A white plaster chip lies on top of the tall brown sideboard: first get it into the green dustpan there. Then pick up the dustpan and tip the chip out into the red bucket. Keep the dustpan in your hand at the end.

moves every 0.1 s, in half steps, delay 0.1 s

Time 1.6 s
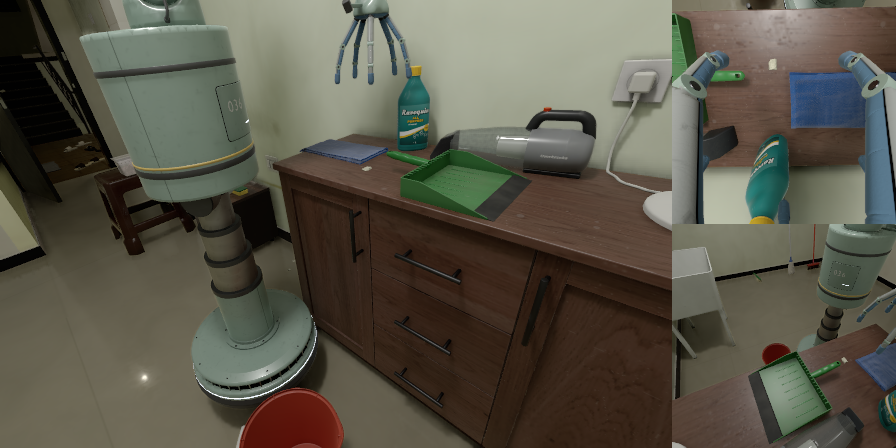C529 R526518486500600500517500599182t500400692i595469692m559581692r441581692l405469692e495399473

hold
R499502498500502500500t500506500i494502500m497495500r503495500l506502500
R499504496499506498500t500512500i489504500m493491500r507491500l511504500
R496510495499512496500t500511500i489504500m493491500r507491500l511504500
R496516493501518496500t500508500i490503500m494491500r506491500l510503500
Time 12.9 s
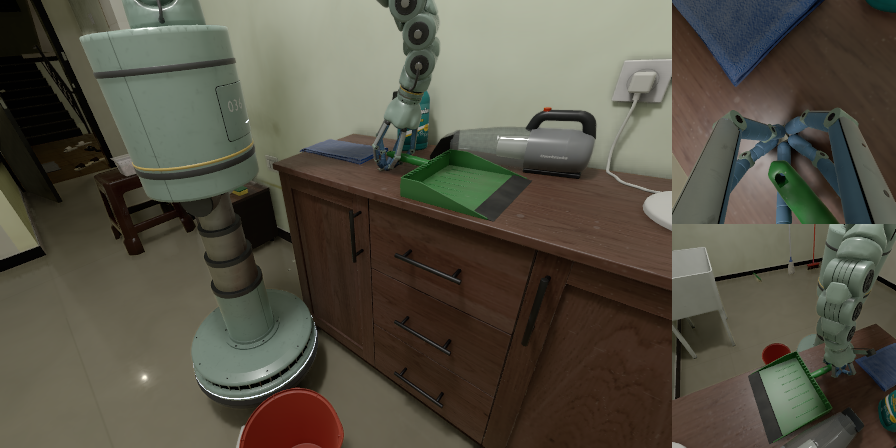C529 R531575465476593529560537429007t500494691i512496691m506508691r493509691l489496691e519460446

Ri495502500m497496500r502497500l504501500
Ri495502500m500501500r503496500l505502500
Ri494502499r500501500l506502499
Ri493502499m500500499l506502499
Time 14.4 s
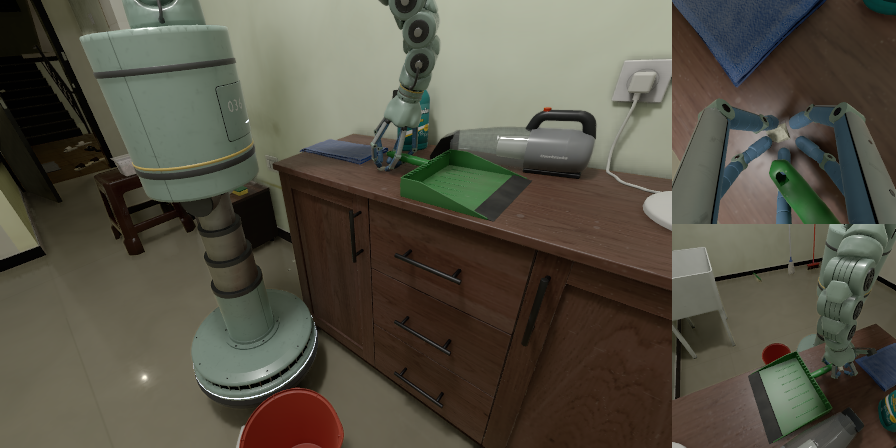C529 R531574465476593529560537429028t500480691i519494692m512516692r488517691l481494691e519459446

R492498503
R485500507500496500500
R478502510498492501500
R475502513497492499500
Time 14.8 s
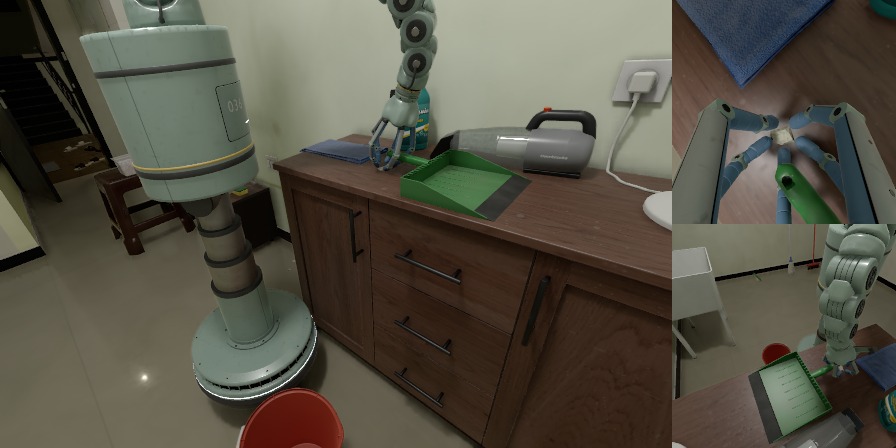C529 R529573466476593528562537431028t500480691i519494692m512516692r488517691l481494691e519458446

R477500512499492498500
R476500510500490500500
R473500509498486501500
R475500506497480499500
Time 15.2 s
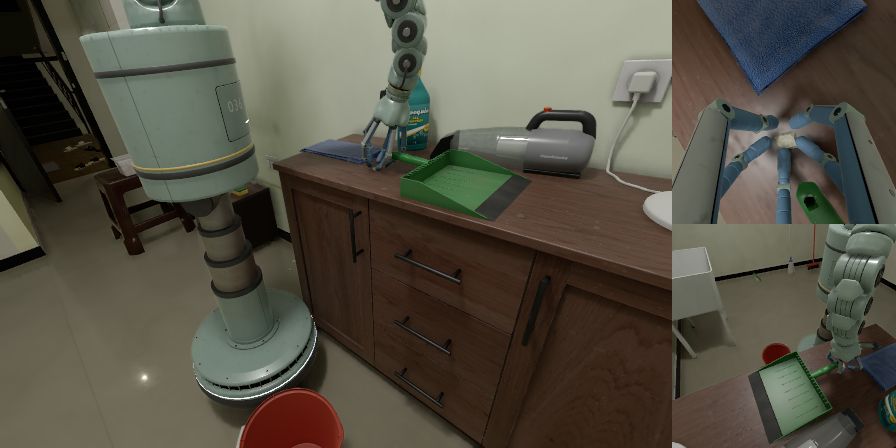C529 R524574468474593525567536435028t500480691i519494692m512516692r488517691l481494691e518455449

R476500504499474498500
R475500500500472500500
R473500501500472500500
R473500503500472500500
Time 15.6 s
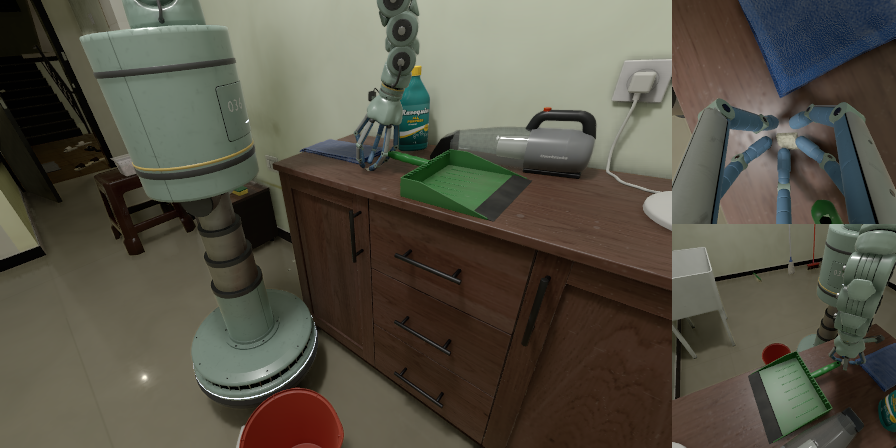C529 R518574469471594519580535450028t500480691i519494692m512516692r488517691l481494691e517453453

R475500502500474500500
R481502500500480500500
R487502500498486501500
R494500500498492501500
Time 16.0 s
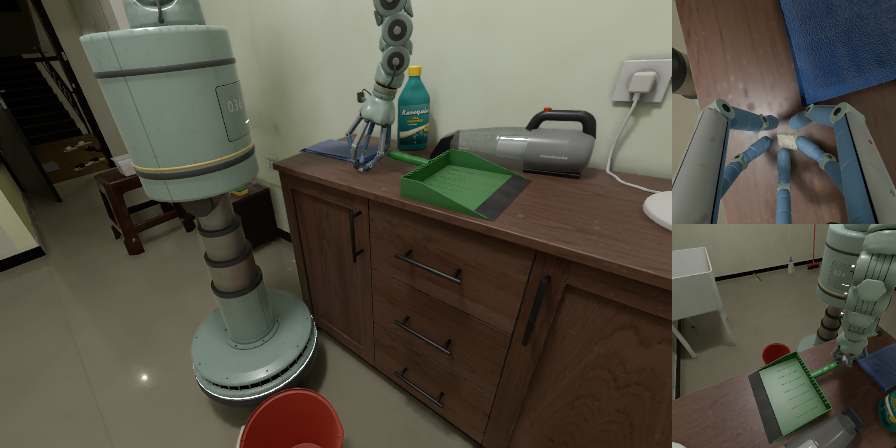C529 R513574468469594514586534462028t500480691i519494692m512516692r488517691l481494691e517452455

hold
hold
hold
R500496500499500496500t500497500i503499500m502503500r498502500l497499500
R500490500495500491500t500491500i509497500m505507500r495507500l492497500
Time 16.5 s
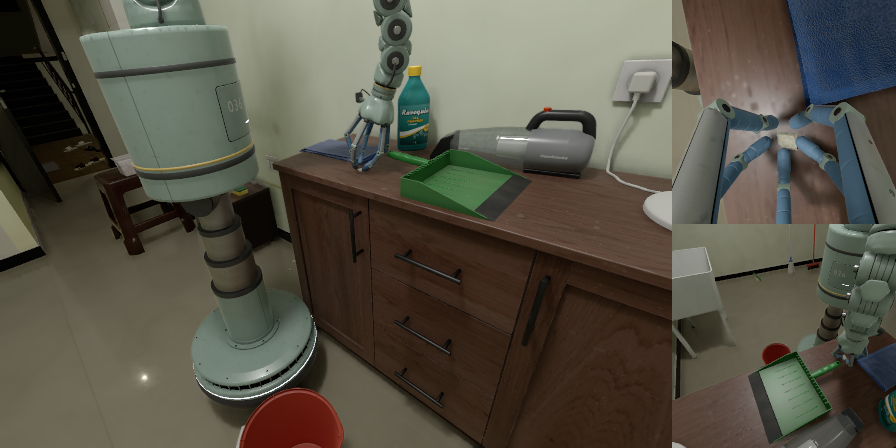C529 R513574468468594513587534464028t500480691i519494692m512516692r488517691l481494691e517452456

R499484498489498487500t500486500i513496500m508511500r492511500l487496500
R502482499484498482500t500486500i514495500m509512500r491512500l486496500
R499486498480498479500
R503490497479498475500
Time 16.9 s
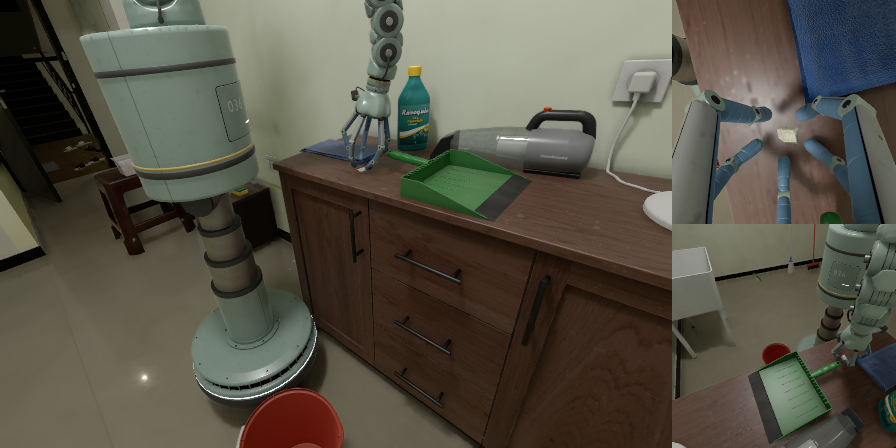C529 R513571468477597506590524463055t500466691i532490692m520527692r480527691l468490691e514445460

R501494496479496475500
R499498496479496475500
R501498497478496473500
R500498494478496473500
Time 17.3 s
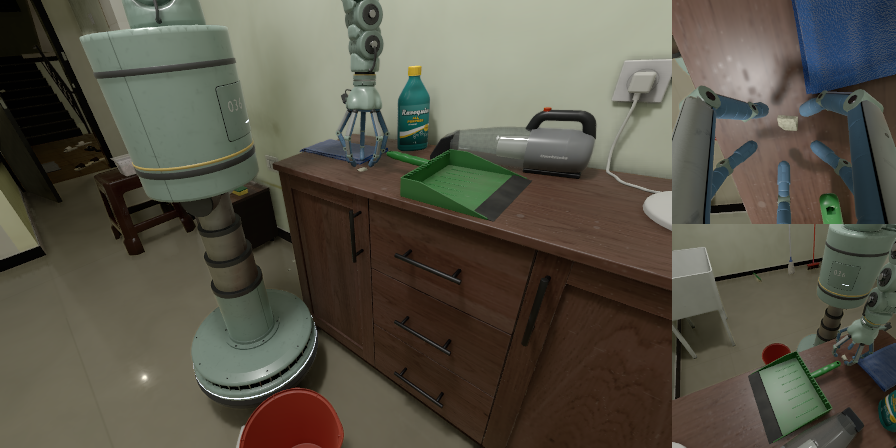C529 R515570466497599488593498463064t500462691i536488692m523531692r477531691l464488691e504441478

R501498496481498475500
R501498496482498477500
R499500496485498482500
R497500497490498489500
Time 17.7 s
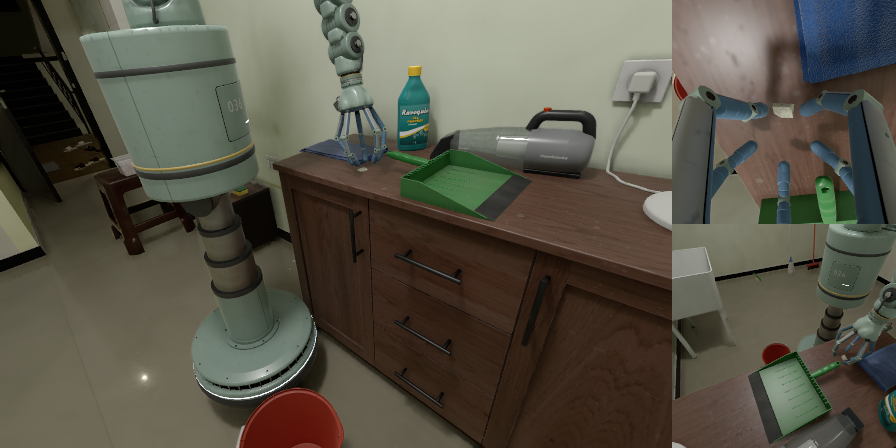C529 R516569464513596476592479466064t500462691i536488692m523531692r477531691l464488691e493443490

R497500497494500496500
R499500498497500499500
hold
hold
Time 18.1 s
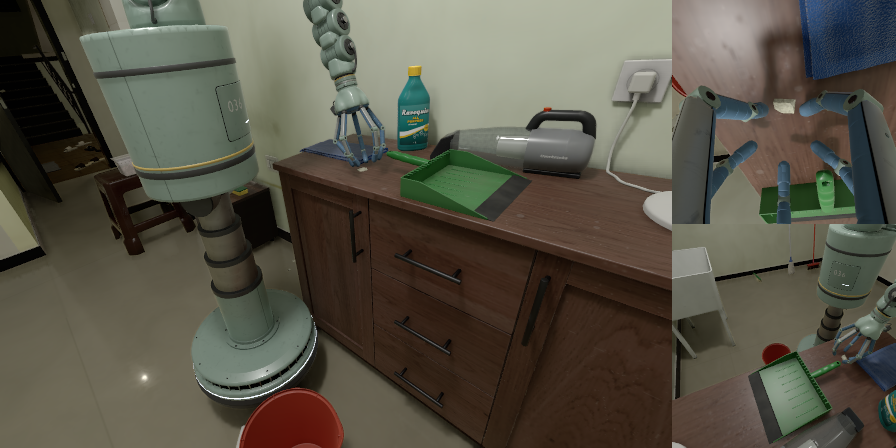C529 R516569463519594471591472468064t500462691i536488692m523531692r477531691l464488691e487446495

R500504500
R501508502
R500514500
R500518500500502500500e504516492
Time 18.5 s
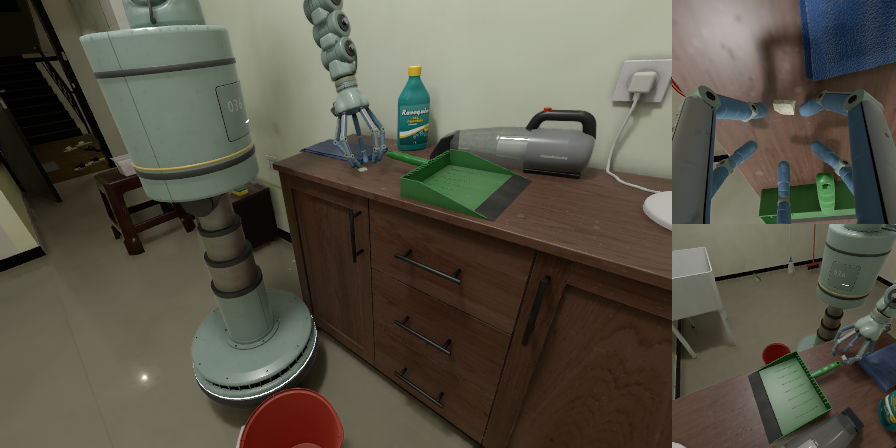C529 R516570463519594471591472468064t500462691i536488692m523531692r477531691l464488691e487446494

R501518502e506514494
R503512503
R501506502
hold
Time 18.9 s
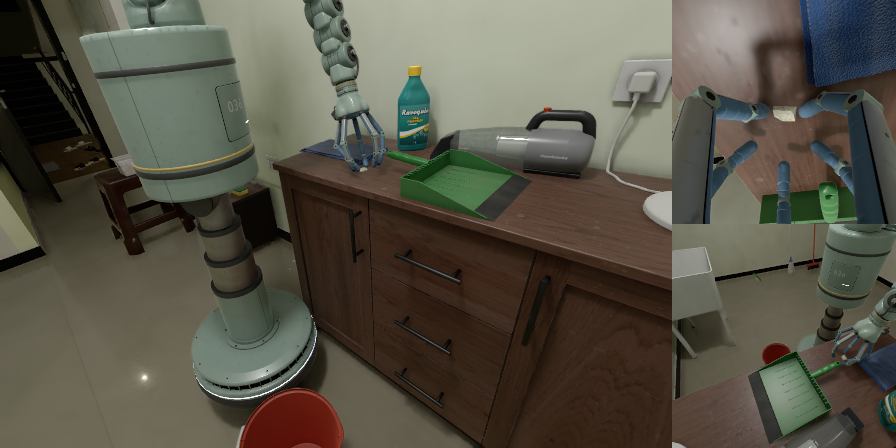C529 R516573463518594471591473468064t500463691i535489691m523531692r477531691l464488691e488449493

Rt500498501
Rt500497501i503499501
Rt500500501i500500501m498497500r502498500l502501500
R503506501t500503501i497501501m497496500r503496500l504501500
R503508501m497496500l504501500
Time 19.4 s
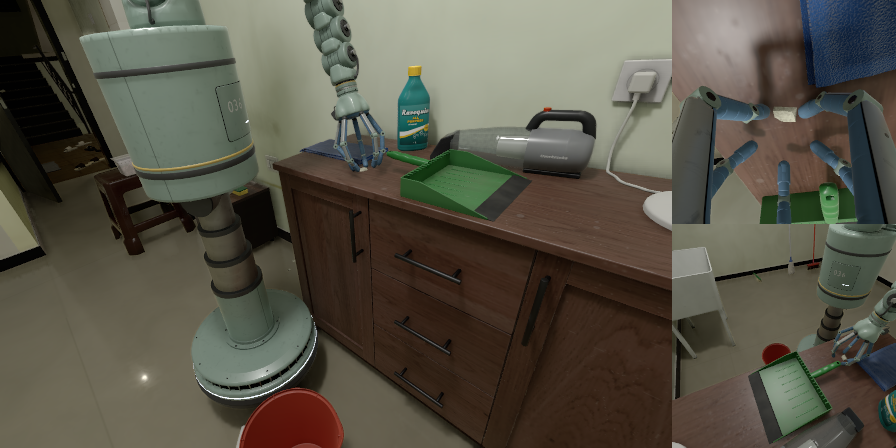C529 R516573463518594471591473467061t500464691i534489691m522530692r478530691l465488691e488449493

R504508499t500503501i497501501m497496500r503496500l504501500
R503508497t500503501i497501501m497496500r503496500l504501500
R503508497t500503501i497501501m497496500r503496500l504501500
R503508497t500503501i497501501m497496500r503496500l504501500
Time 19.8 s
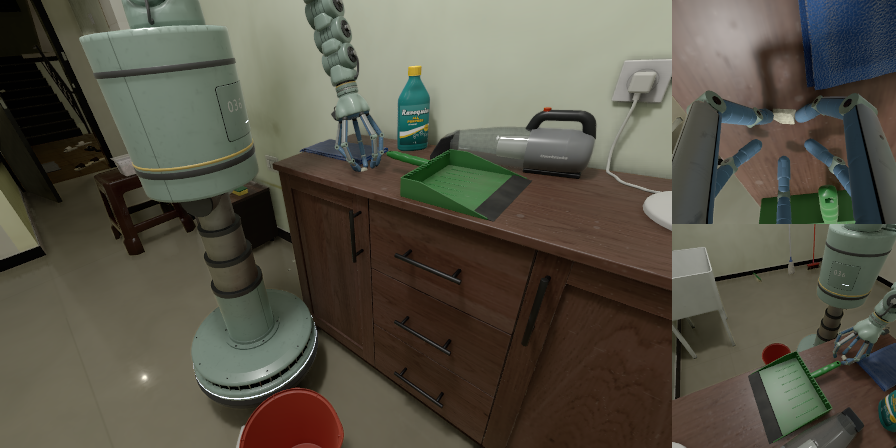C529 R516574464518594472591473467047t500472690i528491690m518524692r482525691l470490691e488449493

Rt500502501i497501501m497496500r503496500l504501500
Rt500502501i498501501m497496500r503496500l504501500
Rt500502501i503499501m497496500r503496500l504501500
Rt500498501m497496500r503496500l504501500
